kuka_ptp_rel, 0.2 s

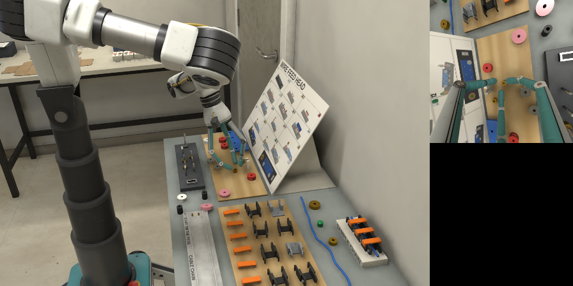R joints 77 20 -122 114 48 -78 -32, 467 -33 38, 27 -18 -95, -73 61 -32, 25, tips 0 -19 200, 17 9 200, -17 9 200. Torso joints 485. Camera 279 -1098 715, 11 87 -49, 99 -15 -5

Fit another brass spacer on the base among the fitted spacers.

PTP_REL {A1 0.55, A2 2.86, A3 2.90, A4 -1.08, A5 6.82, A6 4.83, A7 -5.83}
GRIP(25.6)
